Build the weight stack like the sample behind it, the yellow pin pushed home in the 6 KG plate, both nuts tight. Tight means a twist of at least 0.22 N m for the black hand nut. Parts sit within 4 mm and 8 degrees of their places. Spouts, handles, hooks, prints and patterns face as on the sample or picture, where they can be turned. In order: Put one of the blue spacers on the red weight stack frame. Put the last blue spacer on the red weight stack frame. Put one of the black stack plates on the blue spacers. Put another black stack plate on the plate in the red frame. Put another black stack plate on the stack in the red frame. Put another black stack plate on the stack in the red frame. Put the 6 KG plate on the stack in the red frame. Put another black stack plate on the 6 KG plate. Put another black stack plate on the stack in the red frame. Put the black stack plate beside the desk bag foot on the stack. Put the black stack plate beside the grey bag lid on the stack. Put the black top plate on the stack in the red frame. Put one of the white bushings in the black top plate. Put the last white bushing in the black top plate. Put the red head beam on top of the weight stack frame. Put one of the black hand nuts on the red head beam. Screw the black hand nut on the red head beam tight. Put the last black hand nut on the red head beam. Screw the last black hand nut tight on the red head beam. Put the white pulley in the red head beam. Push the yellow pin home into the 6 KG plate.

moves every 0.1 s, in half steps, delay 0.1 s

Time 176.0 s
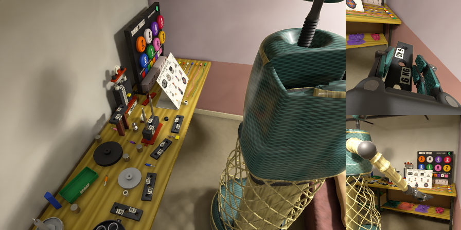C543 R690762628446545571580500560056e782653529

B435500500
B440500500
B445500500
B451500500
B458500500
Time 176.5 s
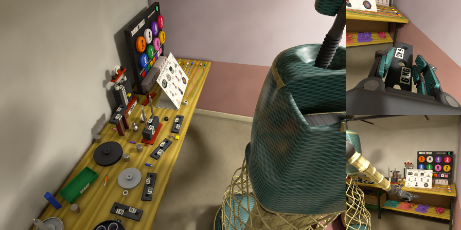C543 R691762595446545571580500560056e783653495

B466500500
B474500500
B482500499
B491500499
B498500503
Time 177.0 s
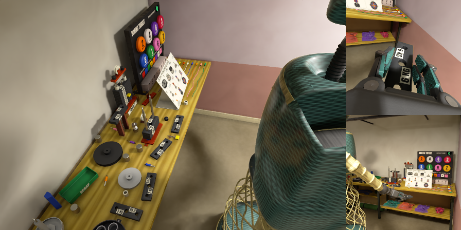C543 R691762580446545571580500560056e784653478

B501500511
B501500521
R496494500 B500500532
R494492498 B500500542
B500500551
